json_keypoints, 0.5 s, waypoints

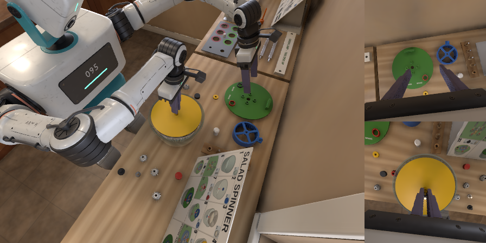R 369 111 172, 0 0 -100, 6 -100 0, 9. L 576 351 202, 34 2 -94, 5 -100 0, 86. Base. Camera 594 -219 745, -26 44 -86, 87 49 -1
{"right": {"points": [369.5, 111.6, 291.7, 368.2, 126.0, 171.7, 370.1, 96.8, 171.7]}, "left": {"points": [535.2, 349.0, 314.9, 578.4, 297.8, 202.1, 573.4, 403.9, 202.0]}, "base": [0.0, 0.0, 0.000]}

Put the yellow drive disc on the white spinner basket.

{"right": {"points": [369.5, 112.3, 273.3, 368.8, 122.1, 153.3, 369.9, 102.1, 153.4]}, "left": {"points": [535.0, 348.5, 315.2, 578.2, 297.3, 202.4, 573.3, 403.4, 202.4]}, "base": [-0.5, 0.0, 0.000]}
